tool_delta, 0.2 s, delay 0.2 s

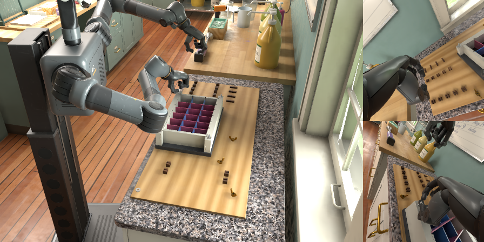R -2 774 1436, 15 98 12, 78 -19 59, 4, tips 17 30 108, 25 56 109, 6 45 65, -13 42 58. L 73 657 1607, 0 100 0, -99 0 11, 9, tips 17 -29 108, 25 -64 109, 6 -44 75, -13 -40 67. Base. Camera 874, 0 55 84, 100 0 0

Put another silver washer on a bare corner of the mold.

R500500502500500500497t501505498i500496498m500500500r500499501 L500500500500500500501t500500500i499500500m500500500r500500500 B500500500
